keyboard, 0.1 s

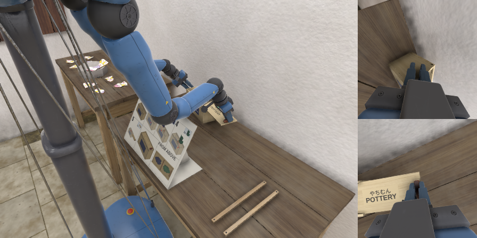R 237 672 962, 41 90 18, 39 0 -92, 13. L 61 697 1344, 71 71 3, 71 -71 3, 14. Base. Camera 803, -1 57 82, 100 2 0

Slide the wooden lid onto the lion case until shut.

R> a6 f1 w13 x13
